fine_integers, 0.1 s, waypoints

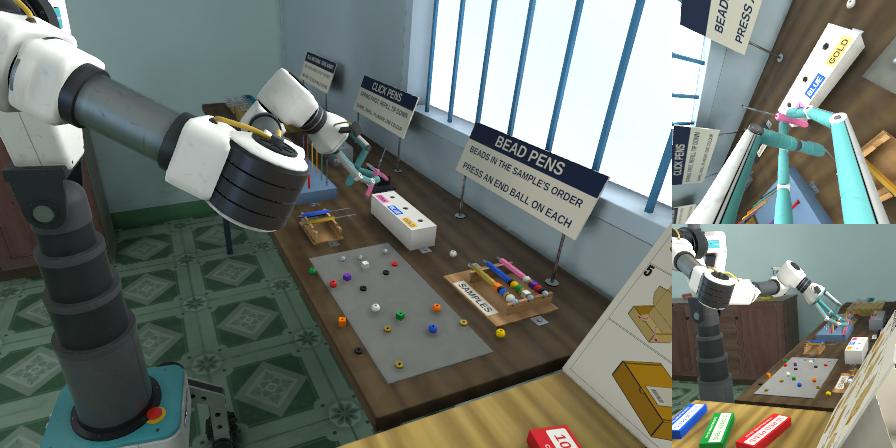R 634 68 115, 69 23 -69, -69 -8 -72, 38, tips 0 53 154, 10 5 199, -10 5 199. Base. Camera 332 -883 506, 19 87 -46, 98 -22 0
63404,6800,11494,-18347,15382,-5406,3757,0,5336,15403,1006,479,19856,-995,480,19854,0,0,0

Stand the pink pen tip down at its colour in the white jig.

64956,7602,12352,-17097,14622,-7393,2279,0,5327,15463,594,403,19747,-588,402,19746,2,49,2
